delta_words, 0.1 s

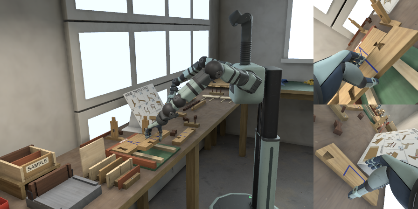R 111 566 2122, 1 100 0, -52 0 -85, 81, tips 12 -10 103, 18 88 105, 3 88 106, -11 89 102. L -28 544 1358, -1 100 0, 86 1 -51, 49, tips 13 -9 105, 18 -71 106, 3 -71 106, -11 -71 102. Base. Camera 642, -1 25 97, 100 4 0

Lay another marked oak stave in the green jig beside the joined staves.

R left 1t500500500i500499501m500501500r500499500 L left 21 down 22 away 13 tipaway 0 close 15t501468492i499519497m500510499r500504500 B500500500
